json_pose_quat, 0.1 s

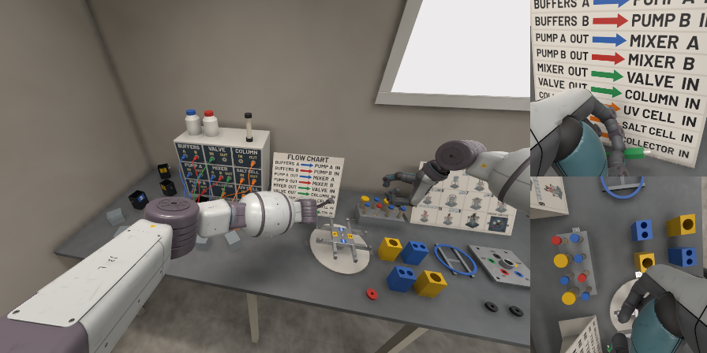R 694 -493 1070, 70 51 -49, -43 -24 -87, 6, tips 24 39 134, 26 78 135, 9 54 93. L 797 -273 845, 17 -46 -87, -95 -31 -2, 0, tips 26 -46 133, 32 -63 135, 9 -55 82. Base. Camera 152 -6 1536, 81 -6 -58, -7 -100 0
{"right": {"position": [0.694, -0.493, 1.070], "rotation": [0.457, -0.757, 0.416, -0.214], "gripper": 0.006, "thumb": [0.024, 0.039, 0.134], "index": [0.026, 0.078, 0.135], "middle": [0.009, 0.054, 0.093]}, "left": {"position": [0.797, -0.273, 0.845], "rotation": [0.143, 0.781, -0.570, 0.211], "gripper": 0.000, "thumb": [0.026, -0.046, 0.133], "index": [0.032, -0.063, 0.135], "middle": [0.009, -0.055, 0.082]}, "base": [0.000, 0.000, 0.000]}

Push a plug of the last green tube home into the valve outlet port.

{"right": {"position": [0.694, -0.493, 1.071], "gripper": 0.007}, "left": {"position": [0.797, -0.273, 0.846], "gripper": 0.001, "thumb": [0.026, -0.056, 0.128], "index": [0.030, -0.053, 0.128], "middle": [0.009, -0.055, 0.081]}}
